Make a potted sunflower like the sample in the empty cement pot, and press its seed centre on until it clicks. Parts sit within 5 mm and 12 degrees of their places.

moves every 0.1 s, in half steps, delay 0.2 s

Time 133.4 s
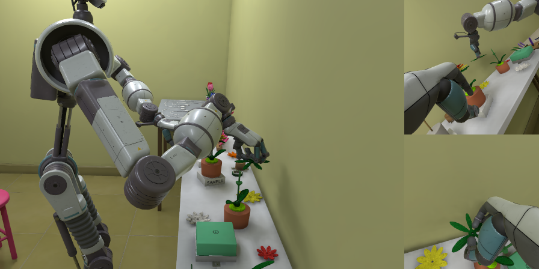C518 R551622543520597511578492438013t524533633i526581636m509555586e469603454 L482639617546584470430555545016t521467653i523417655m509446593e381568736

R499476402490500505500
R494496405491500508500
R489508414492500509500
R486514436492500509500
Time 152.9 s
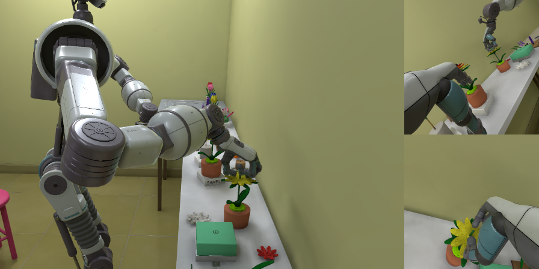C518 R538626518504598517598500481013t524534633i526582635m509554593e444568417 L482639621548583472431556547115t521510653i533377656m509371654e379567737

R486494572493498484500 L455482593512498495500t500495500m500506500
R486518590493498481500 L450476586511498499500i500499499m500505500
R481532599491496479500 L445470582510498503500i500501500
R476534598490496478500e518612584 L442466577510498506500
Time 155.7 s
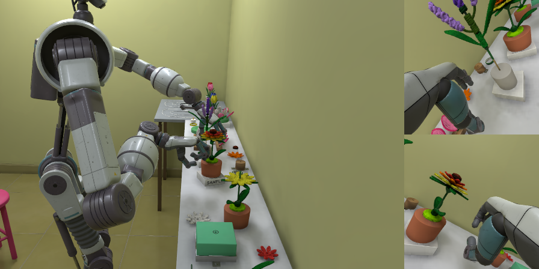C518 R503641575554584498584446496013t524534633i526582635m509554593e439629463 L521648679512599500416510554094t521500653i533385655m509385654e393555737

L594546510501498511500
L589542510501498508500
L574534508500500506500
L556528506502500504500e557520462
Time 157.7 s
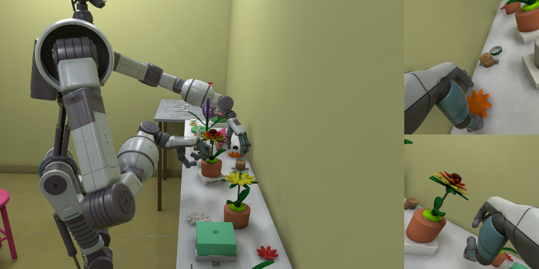C518 R503640575554584498584446496013t524534633i526582635m509554593e439629463 L553662682501600499435502576082t521493653i533391655m509391654e431572715

Lt500498500i500501500
Lt500499500i500501500m500501500
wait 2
L500504500
L498508499
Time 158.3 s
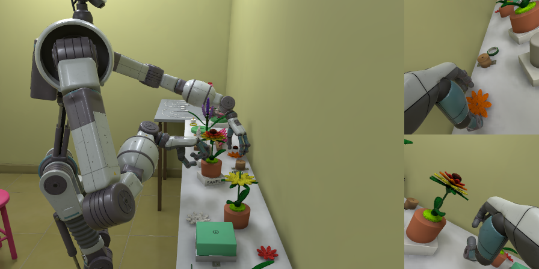C518 R503641575554584498584446496013t524534633i526582635m509554593e439629463 L553662682501600499439502579079t521492653i533392654m509392654e433573714

L498512499
L500512500
L500512500503500500500
L500512500e506498500
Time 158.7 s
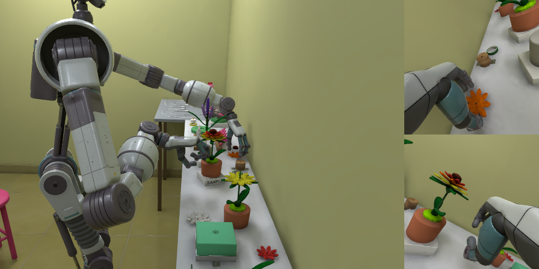C518 R503641575554584498584446496013t524534633i526582635m509554593e439629463 L553663681501600499439502579079t521492653i533392654m509392654e433574713

L500510500500500500500
L500510500
L500508500
L500510500
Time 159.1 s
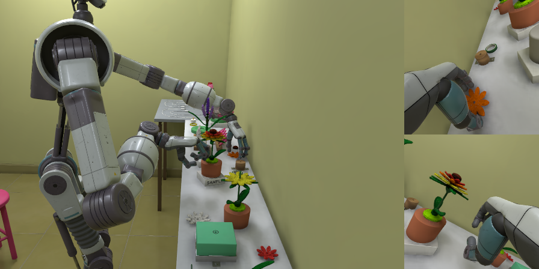C518 R503641575554584498584446496013t524534633i526582635m509554593e439629463 L553666681501600500439501579079t521492653i533392655m509392654e434574713

L500510500
L500510500
L500500500
hold
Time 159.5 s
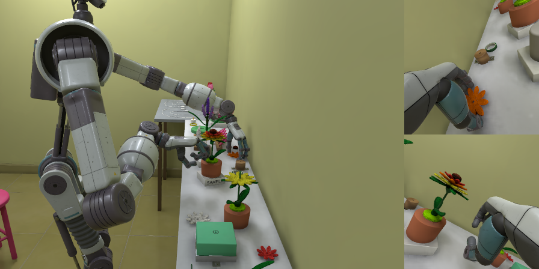C518 R503640575554584498584446496013t524534633i526582635m509554593e439629463 L553668681501600499439501579079t522492653i533392655m509392654e434576712

hold
hold
hold
hold
hold
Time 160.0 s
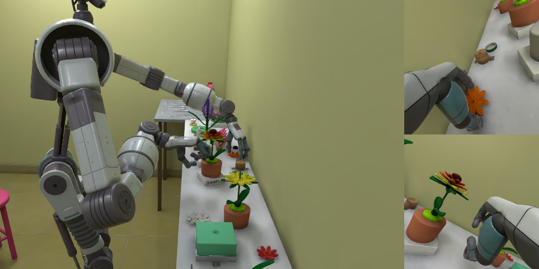C518 R503641575554584498584446496013t524534633i526582635m509554593e439629463 L553668681501600499439501579079t521492653i533392654m509392654e434576712

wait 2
Lt500498500i500502500m500502500
Lt500495500i500505500m500505500
Li500505500
Lt500495500i500505500m500505500
L500500500t500495500i500505500m500505500
Li500505500m500505500
Lt500501500i500505500m500505500
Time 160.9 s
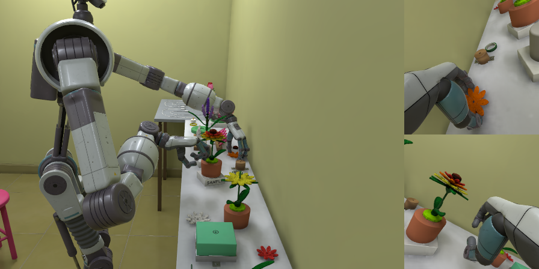C518 R503641575554584498584446496013t524534633i526582635m509554593e439629463 L553668681501600499439501579070t522488653i533397654m509397654e434576712

Li500505500m500505500
Li500505500m500505500
Li500505500m500505500
Li500505500m500505500
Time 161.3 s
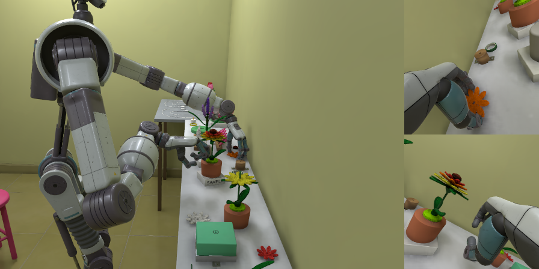C518 R503641575554584498584446496013t524534633i526582635m509554593e439629463 L553668681501600499439501579066t521489653i534403655m509403655e434576712

Li500505500m501505500
Li500505500m501505500
Li500506500m500506500
Lt500497500i500506499m500506499
Li499507499m500507499
Lt500497500m500507499
Li499505500
Li499505500m500506499
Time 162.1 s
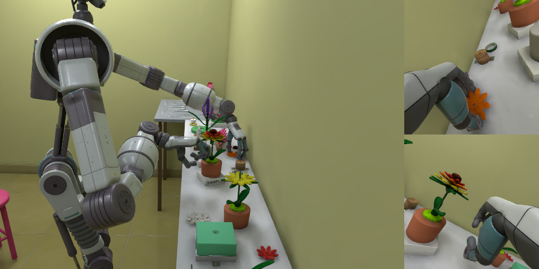C518 R503641575554584498584446496013t524534633i526582635m509554593e439629463 L553668681501600499439501579063t521493653i535410655m509409655e434576712

Li500505500m500506499
Lt500495501i500506500
Li500507500m500506500
Lt500495500i499508499m500506499
Lt500496500i499509499m500507499
Lt501497500i499509499m500507499
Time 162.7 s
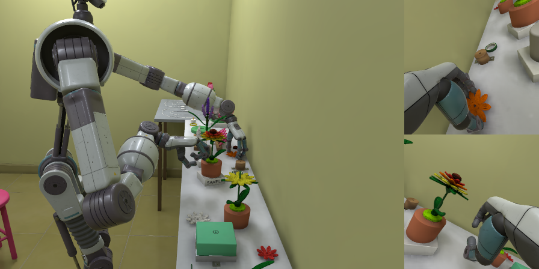C518 R503641575554584498584446496013t524534633i526582635m509554593e439629463 L553667681501600499439501579061t521496653i535415656m509414655e434576712

Lm500507499
Li499509499m500507499
Li499510499m500507499
Li499510499m500502499
Li499511499
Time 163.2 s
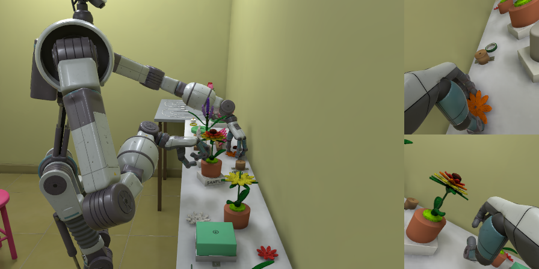C518 R503641575554584498584446496013t524534633i526582635m509554593e439629463 L553667681501600499439501579059t521498653i535419656m509418656e434575712

Li498512498
Lt500493501i498508498m500504499
hold
hold
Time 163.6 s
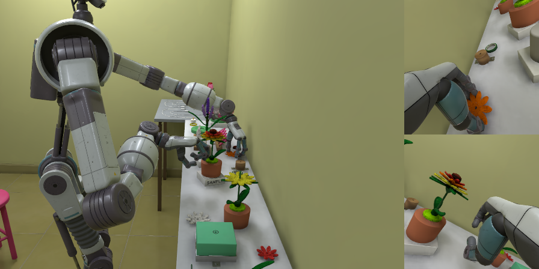C518 R503641575554584498584446496013t524534633i526582635m509554593e439629463 L553667681501600499439501579058t522499653i536423657m509419655e434575712

hold
L499508502
L499512502
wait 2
L500508503
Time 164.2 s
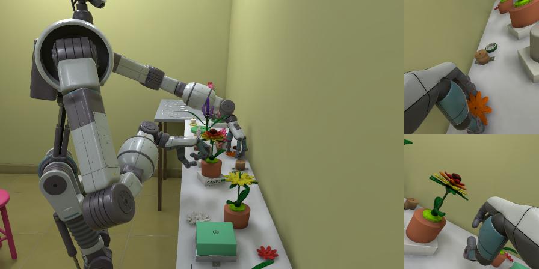C518 R503640575554584498584446496013t524534633i526582635m509554593e439629463 L553667681501600499439501579058t521500653i535423656m508421655e434576712

L500504503
hold
hold
L499500502
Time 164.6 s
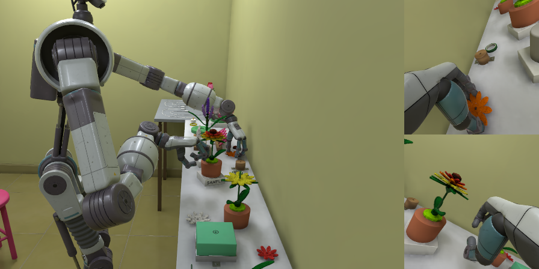C518 R503641575554584498584446496013t524534633i526582635m509554593e438629463 L553667681501600499439501579058t521500653i535423656m508421655e434576712

L499494502
L500488503
L502482501
L500478500t500496500i499503499m501501500
L500476500t500497499i500502499m500502499
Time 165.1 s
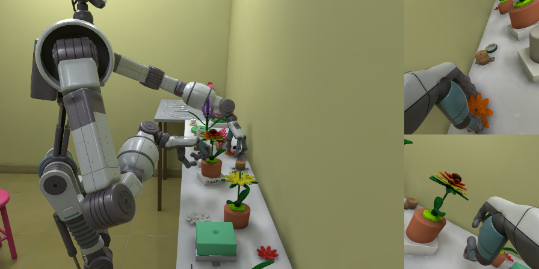C518 R503641575554584498584446496013t524534633i526582635m509554593e439629463 L553666681501600499439501579052t521496653i535426656m508422655e434575713

L500484500i500501500m501500500
Lt500496499i500503500m500503500
Lt500493500i500504500m500504500
L500500500t500490500i500505500m500505500
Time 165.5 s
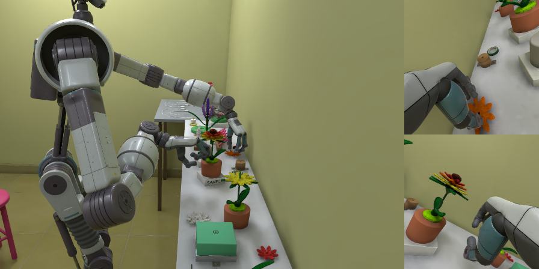C518 R503640575554584498584446496013t524534633i526582635m509554593e439629463 L553661682501600499439501579042t522490653i534431654m509424654e433573714

Lt500489500m500505500
Lt500490500m500504500
Lt499491500m500505500
Lt499492500m500505500
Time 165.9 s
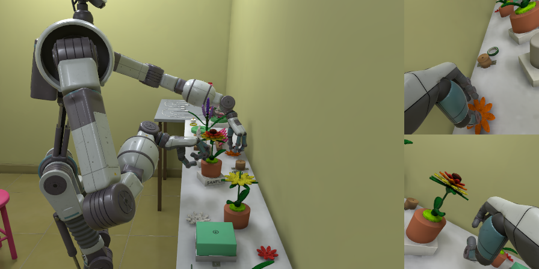C518 R503640575554584498584446496013t524534633i526582635m509554593e439629463 L553661681501600499439501579028t522480653i534435655m509429654e433573714

Lt500492500m500504500
Lt500493500
R500500500 Lt500493500
Lt500493500
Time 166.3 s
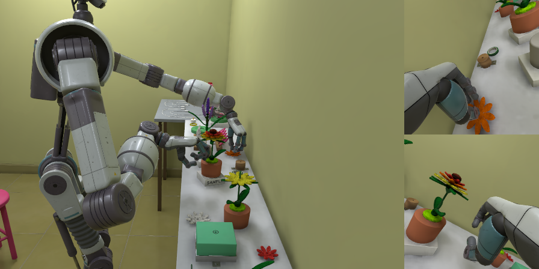C518 R503640575554584498584446496013t524534633i526582635m509554593e439629463 L553661681501600499439501579015t521470653i534436655m509434654e433573714

Lt500493500
Lt500494500
Lt500494500
L489500501501494498500t500498500i500490500m500491500
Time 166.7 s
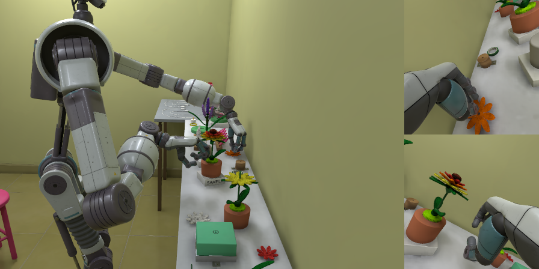C518 R503640575554584498584446496013t524534633i526582635m509554593e439629463 L553661681501600499439501579006t522462653i534436655m509435654e433573714

L467500501501484498500t500503500i500488500m500487500
L449498507502478494500t500508500i500482501m500485500
L442496506502474489500t500511500i500487500m500487500
L442496506502472486500t500512500i500488500m500488500
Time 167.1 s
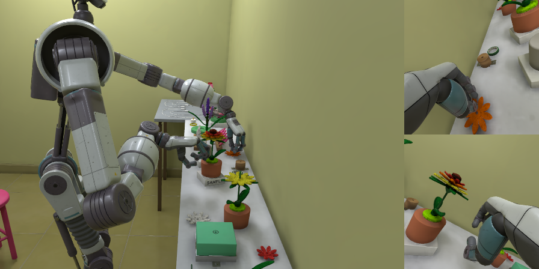C518 R504641575554584498584446496013t524534633i526582635m509554593e439629463 L551662682501600500436501577006t522457653i534432654m509431654e429572717

L449498504502474486500t500512500i500490499m500489500e431470544
L456498505502476486500t500512500i500489500m500489500e442470534
L462498504500474484500t500511500i500489500m500489500
L468498504499474486500t500511500i500489500m500489500
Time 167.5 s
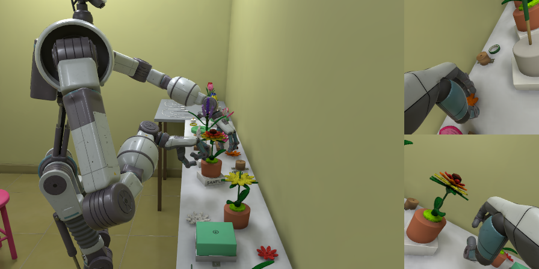C518 R503640575554584498584446496013t524534633i526582635m509554593e439629463 L539661683510599503421506561038t521471653i534413655m509412654e413567728

L475500502498474490500t500511500i500489500m500489500
L489498504497472495500t500512500i500488500m500489500
L503498505494470500500t500512500i500488500m500489500
L517498504493470505500t500510500i500490500m500490500
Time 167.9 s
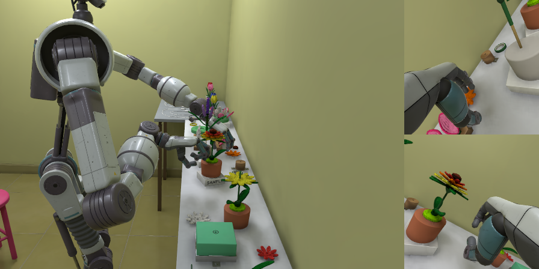C518 R503641575554584498584446496013t524534633i526582635m509554593e439629463 L532660684519598506412514545066t521485653i534399655m509399654e402566732

L527496505493472508500
L534496506494472510500
L542496507492474512500
L546498508492474512500e551504480
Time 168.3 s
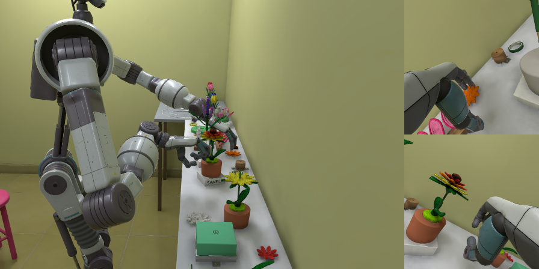C518 R503640575554584498584446496013t524534633i526582635m509554593e439629463 L535660685515599505404513525091t521497653i534386655m509386654e401572730

L548496509495474512500
L543496505497478510500
L536496504498482509500
L522498505500488506500
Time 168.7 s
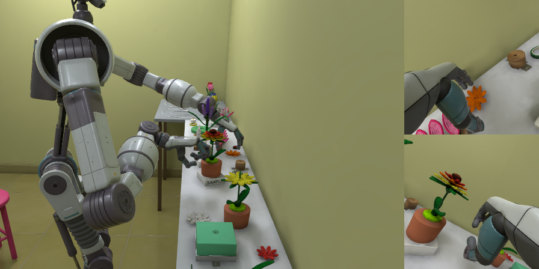C518 R503640575554584498584446496013t524534633i526582635m509554593e439629463 L543659687505600501400505505093t521499653i534385655m509385654e411574726

L509500502
hold
hold
hold
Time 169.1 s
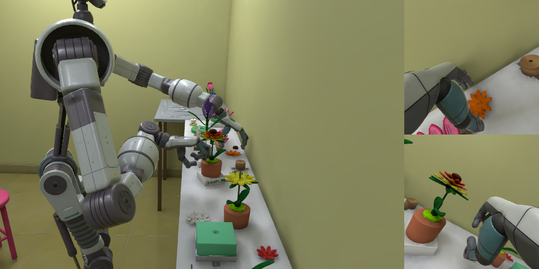C518 R503641575554584498584446496013t524534633i526582635m509554593e439629463 L549659687500600500400500496093t521498653i534385655m509385654e416575723

L500502500
L500508500
L500512500
L500512500
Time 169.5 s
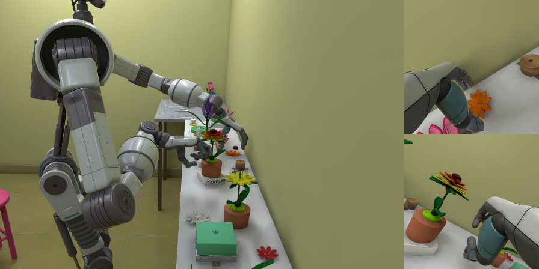C518 R503640575554584498584446496013t524534633i526582635m509554593e439629463 L549659687501600501400501496093t521498653i534385655m509385654e416575723

L502510501498500499500
L502510501
L500512500
L501510498
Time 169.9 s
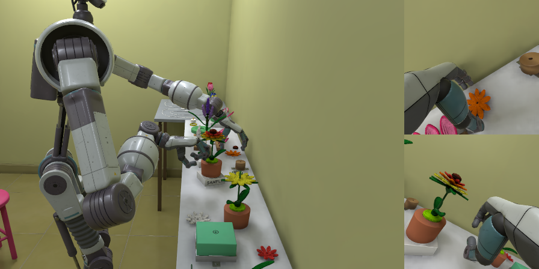C518 R503640575554584498584446496013t524534633i526582635m509554593e439629463 L549661688501600500400501496093t521498653i534385655m509385654e416576723

L501510498
L500510500
L500512500
L500512500
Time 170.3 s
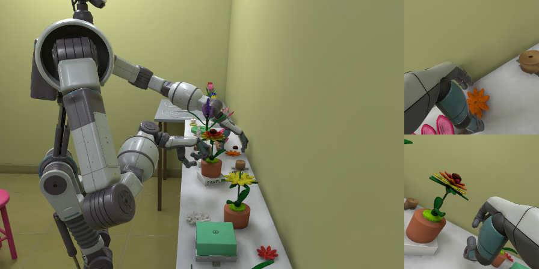C518 R503640575554584498584446496013t524534633i526582635m509554593e439629463 L549664687501600500400501496093t521498653i534385655m509385654e417577722

L500510500
L502510501
L502510501
L500512500
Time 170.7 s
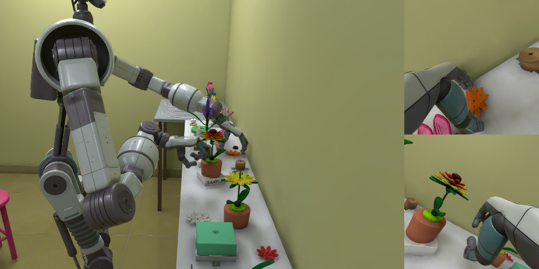C518 R503640575554584498584446496013t524534633i526582635m509554593e439629463 L549666687501600500400501496093t521498653i534385655m509385654e417578721

L500510497
L501510498
L501510498
L500500500
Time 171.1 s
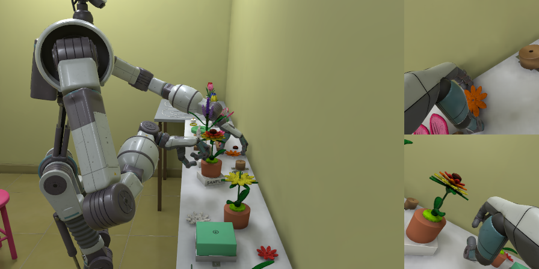C518 R503640575554584498584446496013t524534633i526582635m509554593e439629463 L549668687501600500400501496093t521498653i534385655m509386654e417579721

hold
Lm500499501
hold
hold
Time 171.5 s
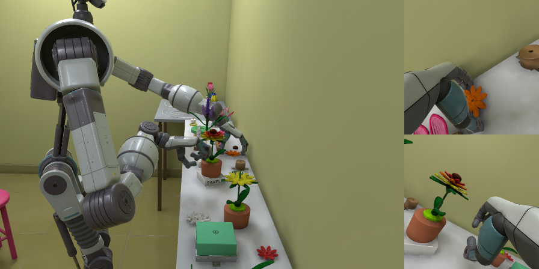C518 R503641575554584498584446496013t524534633i526582635m509554593e438629463 L549668687501600500400501496093t521499653i534385655m509386654e417580720

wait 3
L500500500t500498500i500501500m500501500
Lt500495500i500505500m500504500
Lt500495500
Lt500495500i500505500m500505500
Lt500495500i500505500m500505500
Lt500499500i500501500m500505500
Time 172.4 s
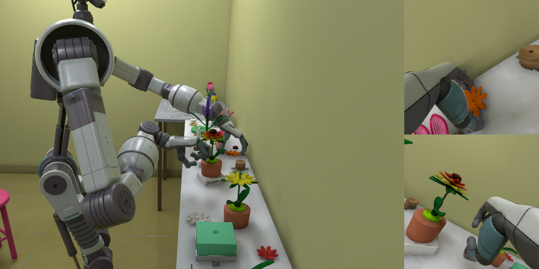C518 R503641575554584498584446496013t524534633i526582635m509554593e439629463 L549668687501600500400501496086t521495653i534389655m509388655e417580721

Lt500498500m500501500
hold
Lt500496500i500502500
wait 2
L500504500
L500508500
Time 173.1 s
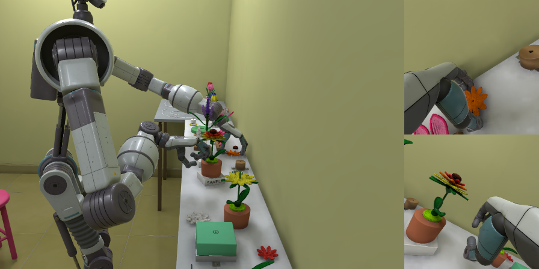C518 R503640575554584498584446496013t524534633i526582635m509554593e439629463 L549668687501600500400501496082t521493653i534391655m509390655e417580721

hold
Lt500497500m500501500
L500504500
L500502500
hold
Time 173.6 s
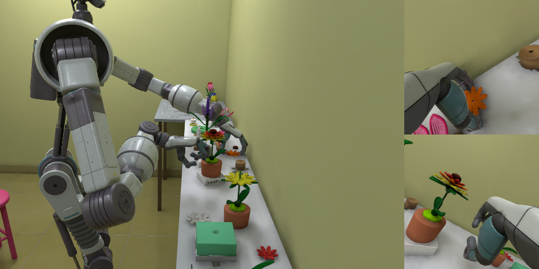C518 R503640575554584498584446496013t524534633i526582635m509554593e439629463 L549668687501600500400501496081t521493653i534392655m509390654e417580720

hold
L499496502
L499492502
L500486500
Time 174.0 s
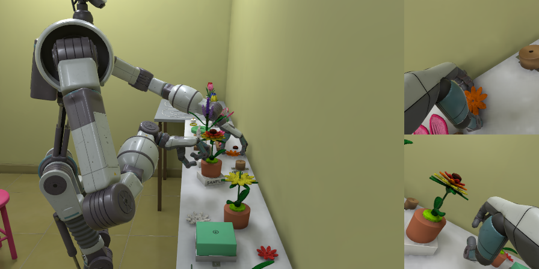C518 R503641575554584498584446496013t524534633i526582635m509554593e439629463 L549668687501600500400501496081t521492653i534392655m509390654e417580720

L498484499
L497478500
L499472502
L499468502t501497500i500502500m500502500
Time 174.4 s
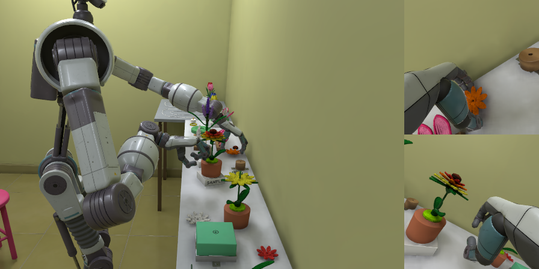C518 R503640575554584498584446496013t524534633i526582635m509554593e439629463 L549665687501600500400501496080t521492653i534392655m509391654e417579721

L497472500
L497484500
Lt500497500i500502500
hold
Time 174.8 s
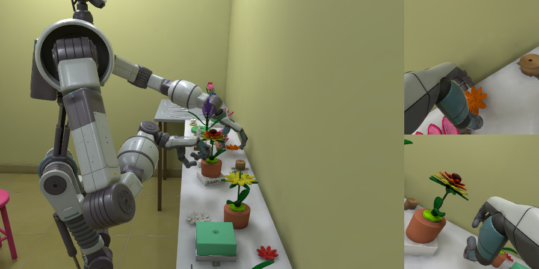C518 R503640575554584498584446496013t524534633i526582635m509554593e439629463 L548659688501600500400501496079t522491653i534392654m509391655e416576723

hold
L495496496492508503500
L490494494483516504500
L487490497478520505500
L487486497476520503500e494484510
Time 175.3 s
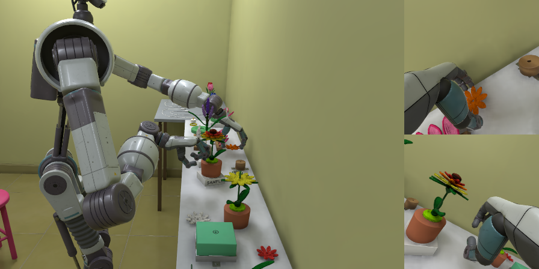C518 R503641575554584498584446496013t524534633i526582635m509554593e439629463 L548658687500600498400500498078t522491653i534393654m509392655e415576723

L491450495483514498500e486474517
L495412493491506492500e476464525
L498390493498500487500
L497394492500500487500
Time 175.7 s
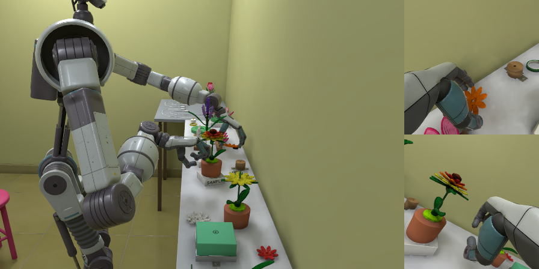C518 R503641575554584498584446496013t524534633i526582635m509554593e439629463 L545654685497599484401499511078t522491653i534393654m509392655e413572726

L498394487499500486500
L500394482499500486500i500503500m500502500
L501398477500498484500e481466516
L502398470500500484500
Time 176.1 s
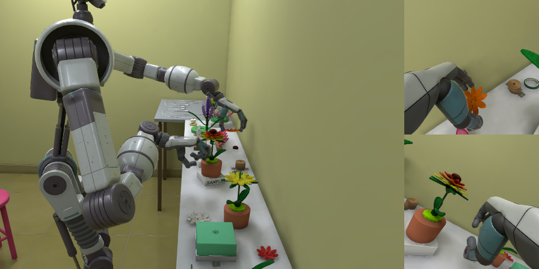C518 R503640575554584498584446496013t524534633i526582635m509554593e439629463 L545630683507598483401509512078t522491653i534393654m509392655e407564731

L501400462500500484500
L500406450497500485500
L501414440499500483500
L504422430500498484500t499497500
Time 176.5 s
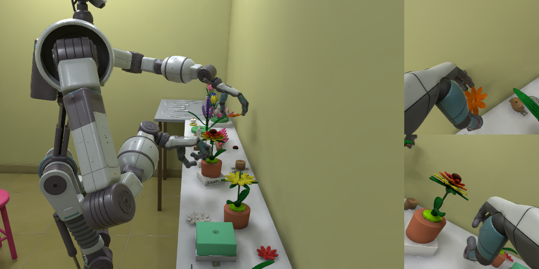C518 R503640575554584498584446496013t524534633i526582635m509554593e439629463 L546608677519597484403521511077t522491653i534394654m509393655e404558734

L505436417502498486500e525498492
L506448407500500487500
L504462400500500487500
L502476396501498490500
